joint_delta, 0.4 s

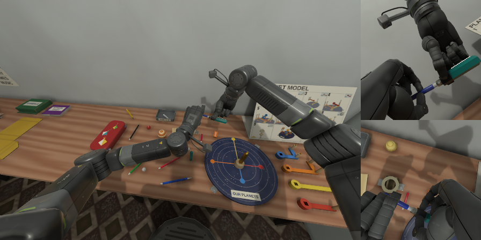R joints 87 24 -68 75 78 -92 69, 562 -71 153, -47 36 -81, 81 -18 -55, 4, tips 17 32 108, 18 58 108, 7 45 63, -10 43 56, -21 42 51. L joints 56 26 -71 108 -32 -55 79, 587 -19 160, 79 -25 -56, -53 19 -83, 0, tips 17 -38 106, 19 -54 109, 6 -45 63, -10 -43 56, -22 -42 51. Torso joints 215. Head 9 38. Camera 139 13 554, 70 12 -70, 15 -99 -2

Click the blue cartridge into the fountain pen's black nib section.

R503475510438536478467496t504525484i506477481m500500500r500500500l500500500 L471488502485405524545501t505478484i506523480m500500500r500500500l500500500
